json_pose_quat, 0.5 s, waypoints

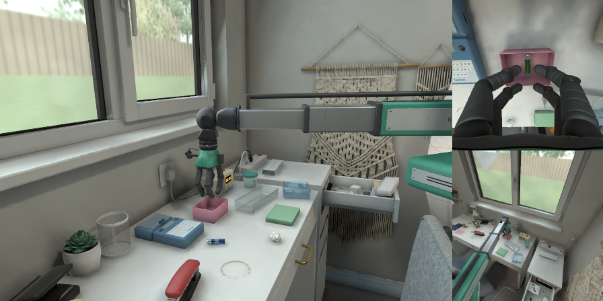R 446 729 85, 0 0 -100, 70 -71 0, 20, tips 18 -18 146, 18 18 146, -18 17 146, -18 -18 146. Camera -481 993 446, 92 -32 -22, -34 -94 -3
{"arm": {"position": [0.446, 0.729, 0.085], "rotation": [0.001, -0.925, -0.380, -0.002], "gripper": 0.020, "thumb": [0.018, -0.018, 0.146], "index": [0.018, 0.018, 0.146], "middle": [-0.018, 0.017, 0.146], "ring": [-0.018, -0.018, 0.146]}}

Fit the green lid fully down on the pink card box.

{"arm": {"position": [0.420, 0.673, 0.085], "rotation": [0.001, -0.923, -0.384, 0.003], "gripper": 0.080, "thumb": [0.018, -0.052, 0.147], "index": [0.018, 0.051, 0.146], "middle": [-0.018, 0.051, 0.146], "ring": [-0.018, -0.051, 0.146]}}
